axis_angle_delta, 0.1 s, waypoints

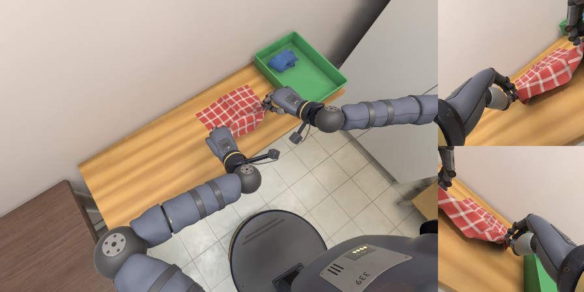R 568 -143 72, 40 10 -91, 88 23 41, 0, tips 16 46 121, 24 58 125, 5 46 121, -10 43 56, -22 42 51. L 544 62 72, 41 -1 -91, -91 2 -41, 0, tips 16 -43 122, 24 -55 125, 6 -52 123, -10 -43 56, -22 -42 51. Base. Camera 303 191 751, 31 -16 -94, -48 -88 -1

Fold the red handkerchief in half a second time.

right position: -3.6 -0.4 -2.8; rotation: 0.28 -0.96 0.00 4.2; thumb: 0.2 1.8 -0.9; index: -0.3 -1.3 -0.6; middle: 0.0 -0.5 -0.3; ring: 0.0 0.0 0.0; little: 0.0 0.0 0.0
left position: -3.6 -0.4 -2.9; rotation: 0.06 -1.00 0.01 1.7; thumb: 0.2 -1.5 -0.6; index: -0.2 1.0 -0.4; middle: 0.0 0.5 -0.2; ring: 0.0 0.0 0.0; little: 0.1 0.0 0.0
base: 0.0 0.0 0.0
